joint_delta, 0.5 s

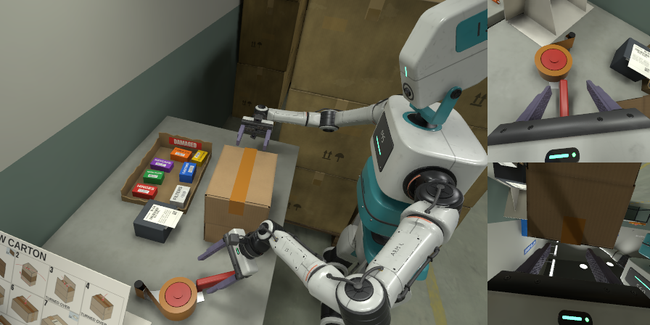R joints 45 31 -35 57 137 -85 -91, 542 -110 253, -5 100 3, -100 -5 0, 90. L joints 72 59 -101 107 29 -59 -67, 560 338 67, 62 18 -77, 56 -78 27, 90. Torso joints 399. Base. Camera 420 826 911, 12 -77 -62, -97 -23 10

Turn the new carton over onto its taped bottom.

R521523493478480469503505 L566514547416904533353505 B500500500
